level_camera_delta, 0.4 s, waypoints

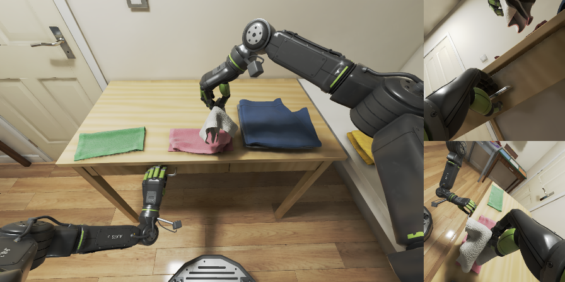R 5 343 437, -1 100 0, -100 -1 2, 4, tips 15 28 124, 21 48 125, 3 48 125, -13 47 122, -28 49 109. L -193 629 368, 5 41 91, -2 91 -41, 34, tips 15 -22 124, 21 -71 125, 4 -71 125, -13 -72 122, -27 -74 109. Base. Head 0 49. Camera 1346, 0 75 66, 100 0 0

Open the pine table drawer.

R500500500500500500496t504535486i497480490m502490494r500500500l500500500 L500500500500500500490t500494500i500503500m500505500r500505500l500505500 B500500500 E499500
